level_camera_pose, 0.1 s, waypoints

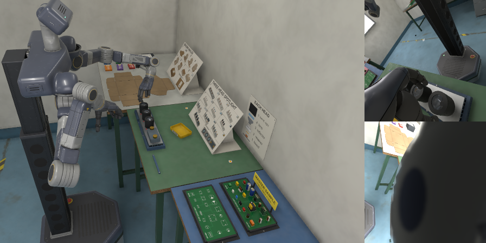R -279 739 1016, 0 100 0, 42 0 91, 96, tips 15 -12 123, 21 106 124, 4 106 125, -13 107 122, -28 104 102. L -185 962 1616, 0 100 0, 36 0 93, 65, tips 15 -7 124, 23 -87 126, 6 -87 125, -10 -40 66, -21 -39 60. Base. Camera 1106, 4 57 82, 100 -7 0
R430685504500600500542500591096t500500500i500500500m500500500r500500500l500500500 L454740654500600500536500593065t500500500i500500500m500500500r500500500l500500500 B500500500

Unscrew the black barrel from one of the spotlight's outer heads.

R430685504500600501542499591096 L454746654501600500544499590065t501500500m501500500
